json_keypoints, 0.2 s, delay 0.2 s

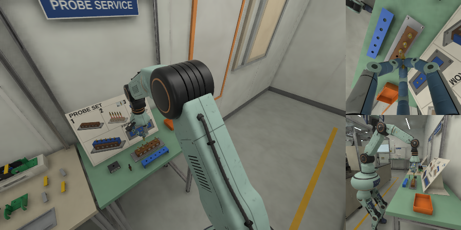R 539 -51 1019, 0 0 -100, 100 0 0, 3, tips 0 -10 146, 8 4 146, -8 4 145. Base. Camera 38 155 1553, 61 -50 -62, -63 -77 0
{"arm": {"points": [539.4, -51.6, 1139.3, 527.4, -51.1, 1019.4, 550.4, -51.1, 1019.3], "thumb": [0.0, -9.9, 145.5], "index": [8.4, 4.4, 145.5], "middle": [-8.0, 4.3, 145.4]}, "base": [0.0, 0.0, 0.000]}

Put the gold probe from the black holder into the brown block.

{"arm": {"points": [537.7, -92.3, 1108.1, 527.2, -92.6, 988.1, 547.2, -92.7, 988.0], "thumb": [0.0, -5.2, 143.2], "index": [1.8, 0.9, 141.9], "middle": [-1.0, 0.4, 141.4]}, "base": [-0.1, 0.0, 0.000]}
